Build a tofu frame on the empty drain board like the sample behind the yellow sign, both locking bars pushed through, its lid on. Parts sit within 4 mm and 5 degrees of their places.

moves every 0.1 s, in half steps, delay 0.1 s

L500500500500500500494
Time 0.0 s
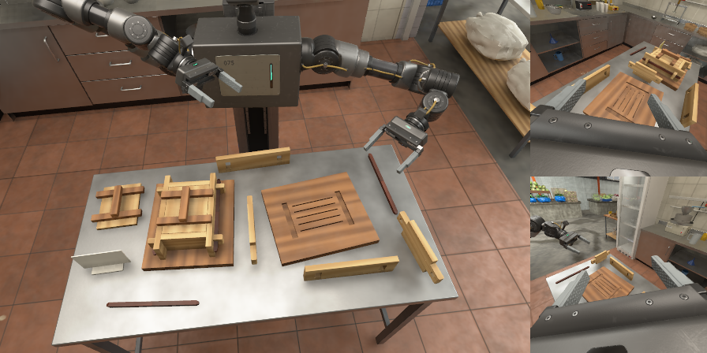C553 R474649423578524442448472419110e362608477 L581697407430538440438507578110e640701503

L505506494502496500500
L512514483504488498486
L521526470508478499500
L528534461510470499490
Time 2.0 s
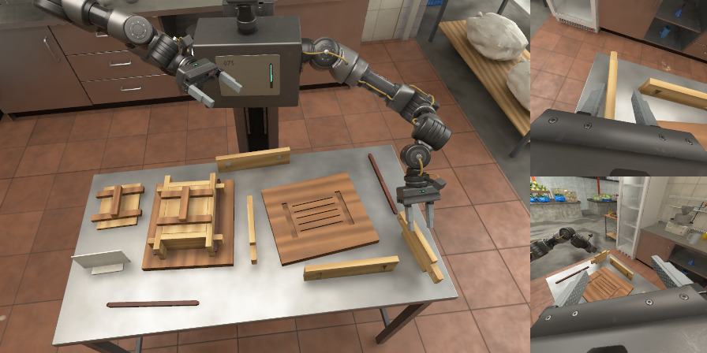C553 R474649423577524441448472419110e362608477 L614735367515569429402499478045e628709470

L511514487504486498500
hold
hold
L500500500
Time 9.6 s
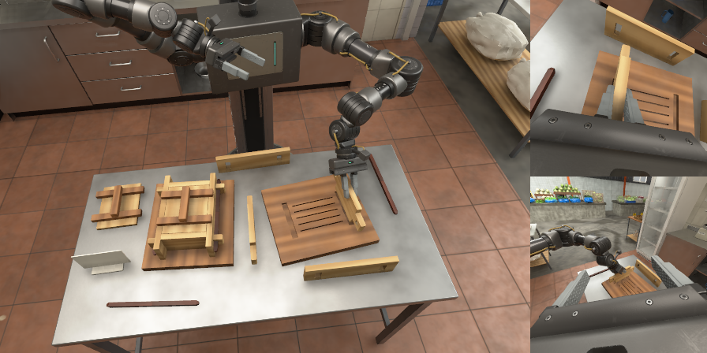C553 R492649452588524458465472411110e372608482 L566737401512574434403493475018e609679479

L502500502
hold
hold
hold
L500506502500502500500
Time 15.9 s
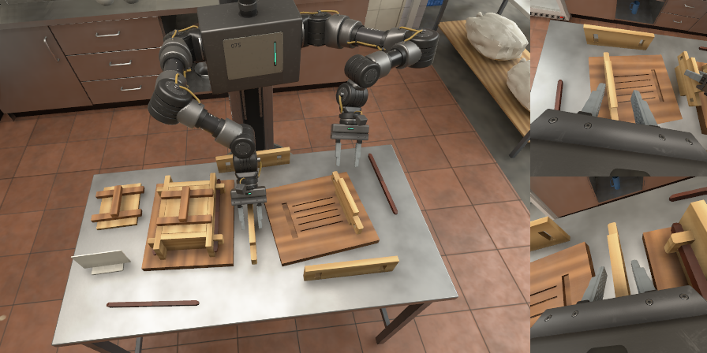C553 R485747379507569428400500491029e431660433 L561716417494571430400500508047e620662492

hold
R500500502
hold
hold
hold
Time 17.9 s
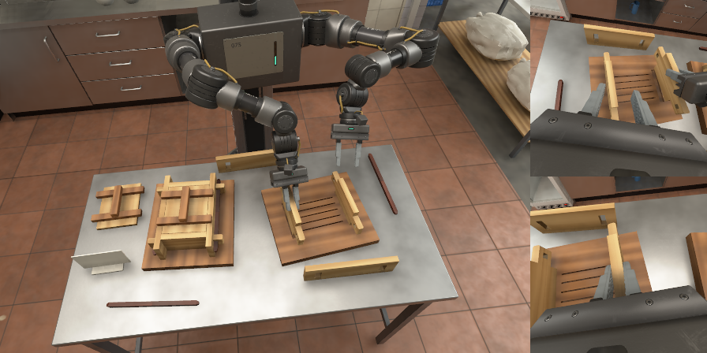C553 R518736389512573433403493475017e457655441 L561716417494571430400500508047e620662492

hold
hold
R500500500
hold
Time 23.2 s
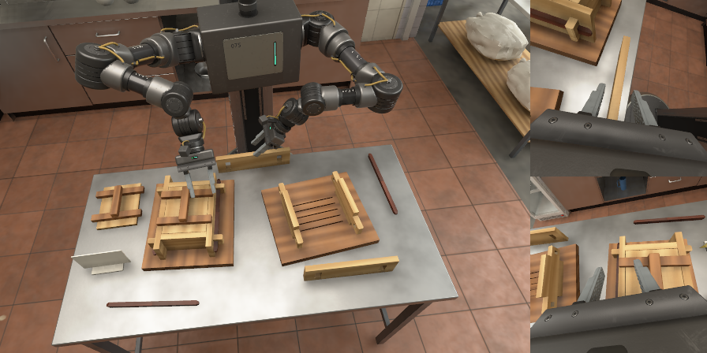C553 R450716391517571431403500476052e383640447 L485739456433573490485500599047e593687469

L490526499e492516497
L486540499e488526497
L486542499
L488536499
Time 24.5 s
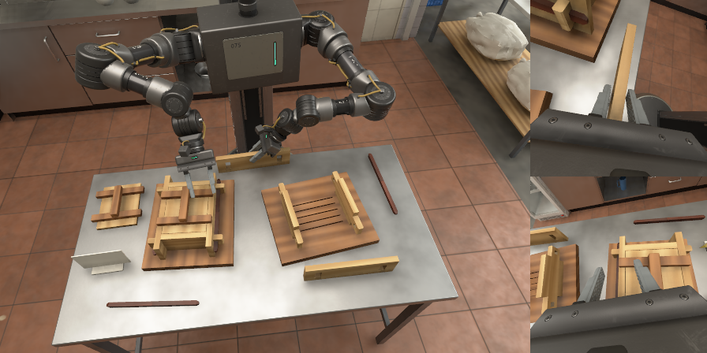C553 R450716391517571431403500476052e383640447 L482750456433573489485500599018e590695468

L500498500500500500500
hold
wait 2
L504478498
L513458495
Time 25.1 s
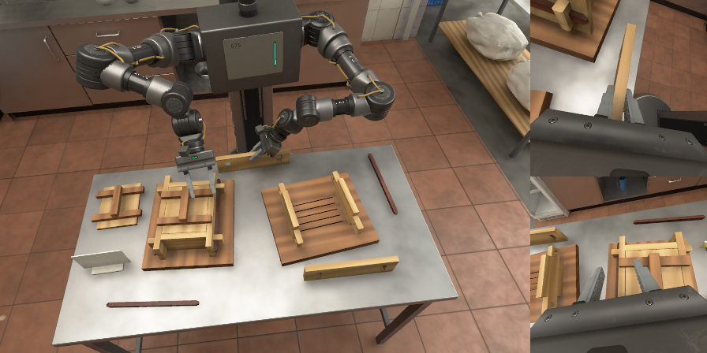C553 R450716391517571431403500476052e383640447 L482750456433574490485500599018e590694468

L538446480500498500500
L564450467500496500500
L585454455500496500500
L594460452500496500500
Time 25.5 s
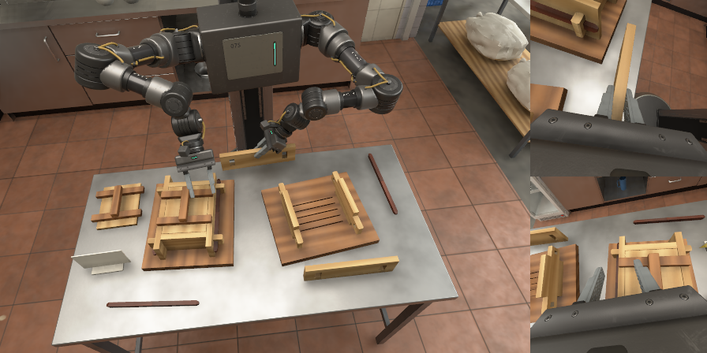C553 R450716391517571431403500476052e383640447 L490739451433574488483500599018e599686472

L596462450500494500500
L594464452
L594462450500494500500
L592462449e542466539
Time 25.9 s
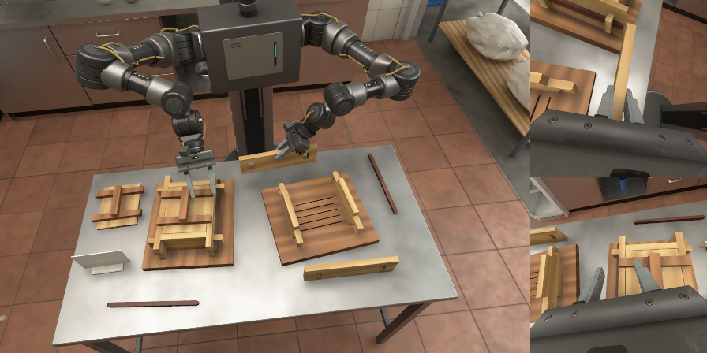C553 R450716391517571431403500476052e383640447 L512731440434574486479500598018e611680481

L588464451500494500500e537464534
R500500500 L579470458e529474527
L558490470500496500500e518490520
L532506481e509504509
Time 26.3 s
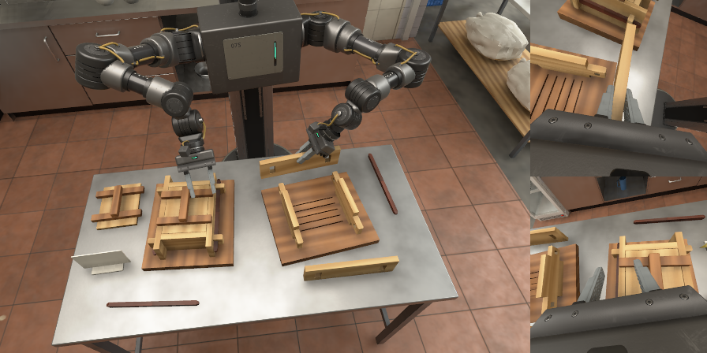C553 R450716391517571431403500476052e383640447 L527725432434573484477500597018e617675487

L515512494e506504505
Le502502502
hold
hold
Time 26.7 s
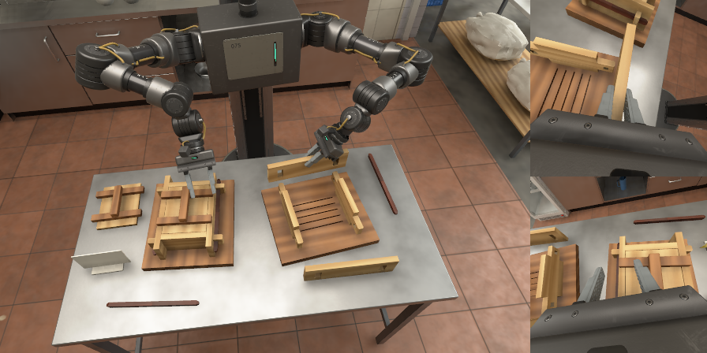C553 R450716391517571431403500476052e383640447 L530727430434573484476500597018e618676488

hold
L500500500
L500504500
L500522500
L500542502
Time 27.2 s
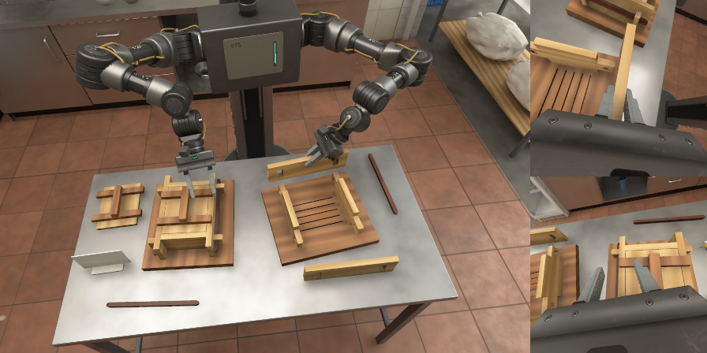C553 R450716391517571431403500476052e383640447 L530729430434574484476500597018e618677487

L500562502
L500566500
L502558500
L502538500
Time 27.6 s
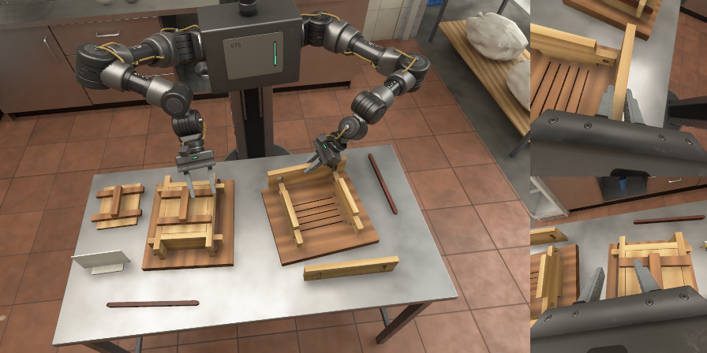C553 R450716391517571431403500476052e383640447 L530740430434574484476500597018e617684487

L502520496
L501508492
L503502486
L504502480
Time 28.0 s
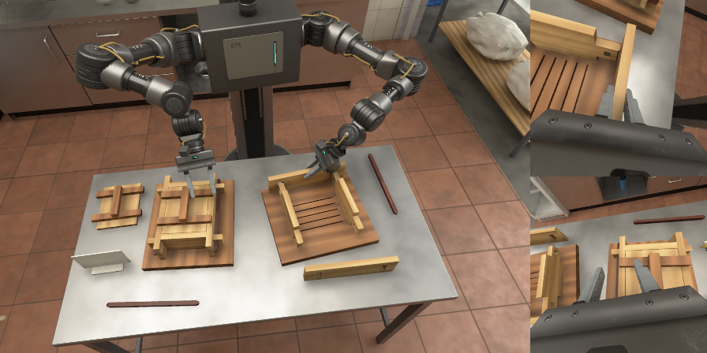C553 R450716391517571431403500476052e383640447 L530744429434573484476499597018e617685487

L507502471
L508502465
L510502459
L511502457
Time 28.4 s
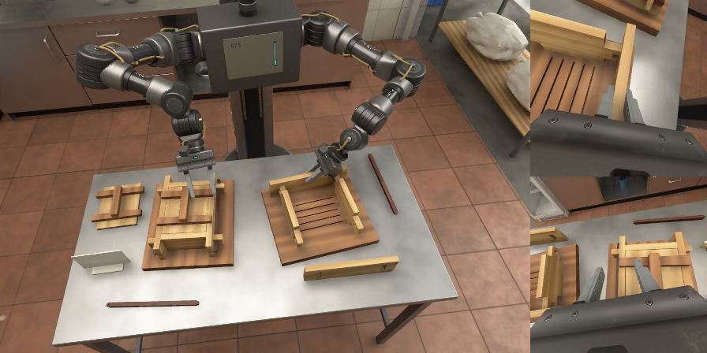C553 R450716391517571431403500476052e383640447 L531744423434573484476499597018e614685484

L508500465
L507500477
L503500488
hold
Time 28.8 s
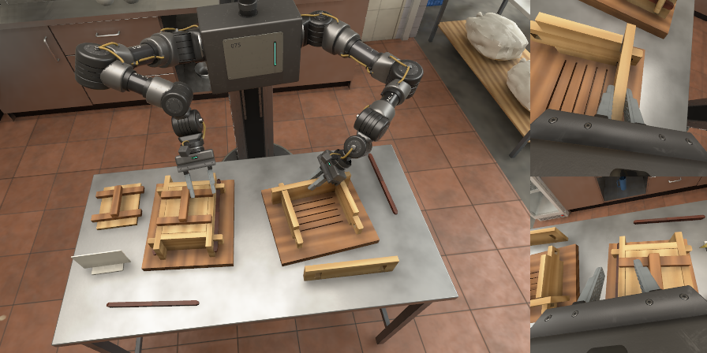C553 R450716391517571431403500476052e383640447 L533744417434573484476499597018e611684481

hold
hold
L500502498500500500522
hold
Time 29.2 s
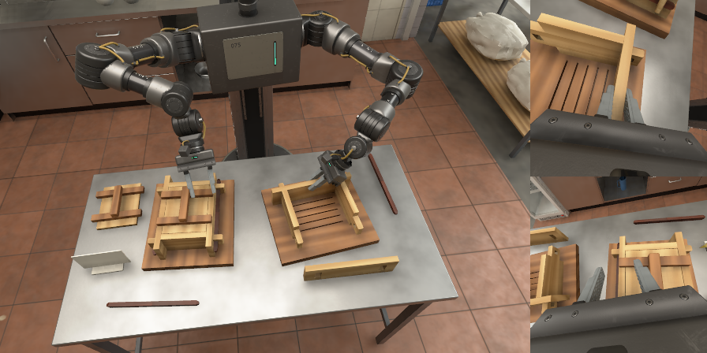C553 R450716391517571431403500476052e383640447 L533744417434573484476500597022e611684481

hold
hold
L500496502
L504484502
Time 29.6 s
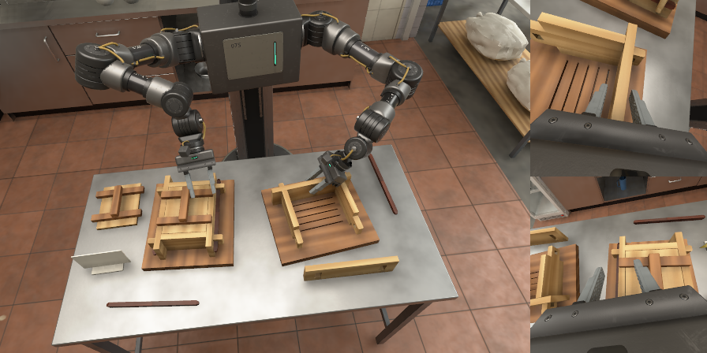C553 R450716391517571431403500476052e383640447 L533744417434573484476500597040e611684481

L508470503
L512456503
L512452503
L508456503
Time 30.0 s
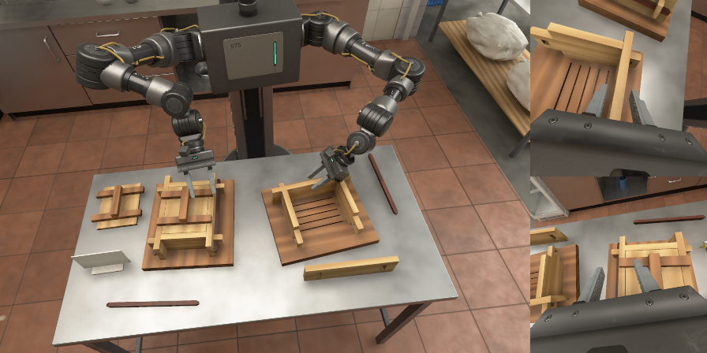C553 R450716391517571431403500476052e383640447 L535736417434573484476500597040e613680483

L504466500
L502484500
hold
hold
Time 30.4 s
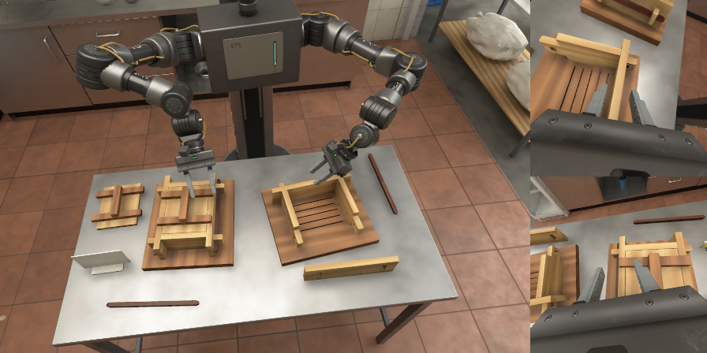C553 R450716391517571431403500476052e383640447 L536732417434573484476500597040e613677483

hold
B503500497
B513500487
B527499471
R499504494 L499504494 B540498454
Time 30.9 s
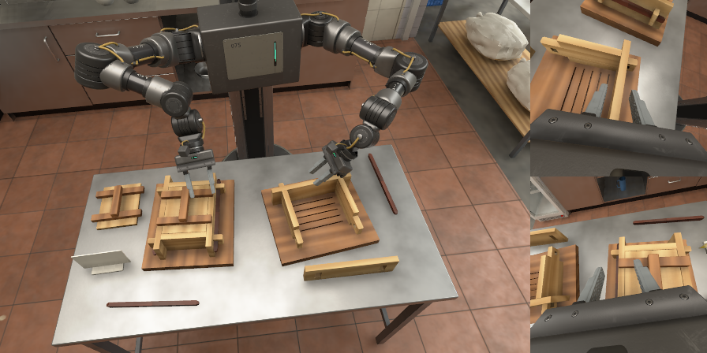C553 R447715388515570431402500479052e381640445 L533731412433573485479500598040e612677474

R495508489 B552497441
R493506493 L493502493 B560496435
B563495431
R498500502 B563495431
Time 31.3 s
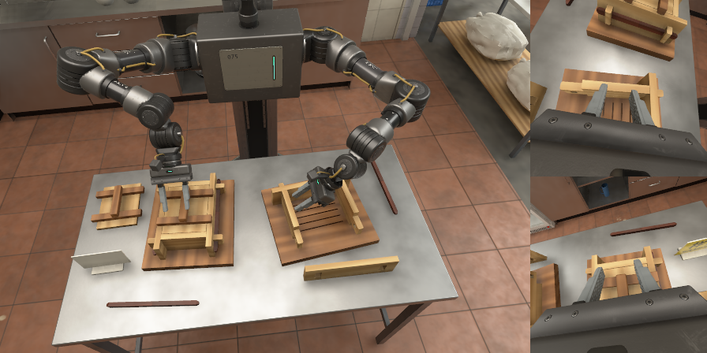C553 R424716374504571430400500494052e366640441 L513732385432573496494500600040e598677429

B561495435
B555496444
B545497454
B532498469
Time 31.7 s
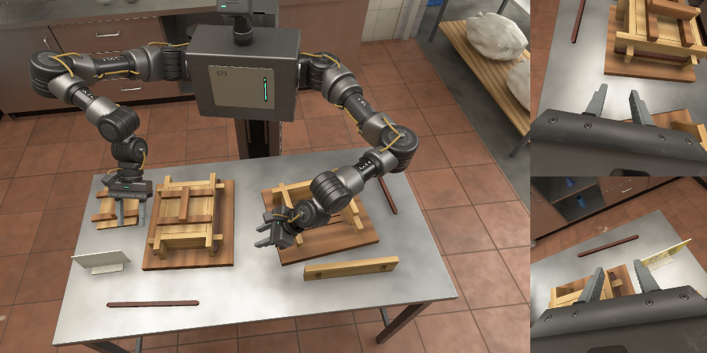C553 R394717363492571430401500512052e350640440 L484732358433573509512499599040e578677388

R506494505 B517499484
L507494507
R508494505
R504496502
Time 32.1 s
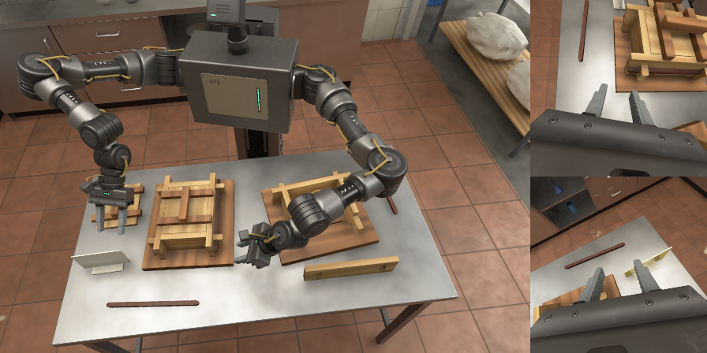C553 R388716361489571430401500516052e348640439 L477732352433573511516500599040e574677382

hold
hold
hold
hold
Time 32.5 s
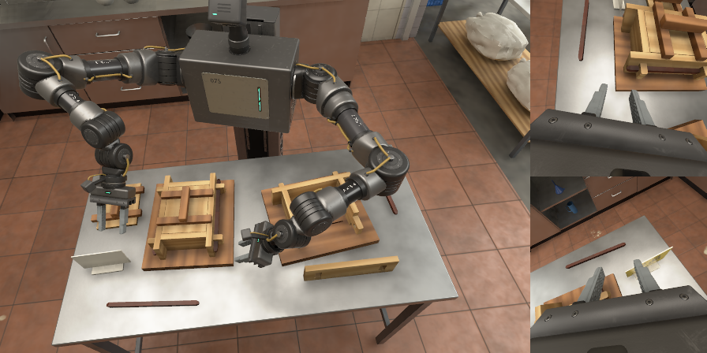C553 R388716361489571430401500516052e348640439 L477732352433573511516500599040e574677382

hold
hold
hold
L520502498500498500500
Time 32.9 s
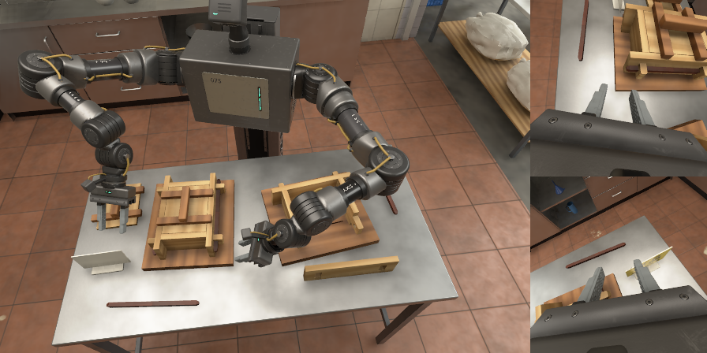C553 R388716361489571430401500516052e348640439 L477732352433573511516500599040e574677382

L544502499500496500500
L573506498500494500500
L591508496500492500503
L603510495500490500500
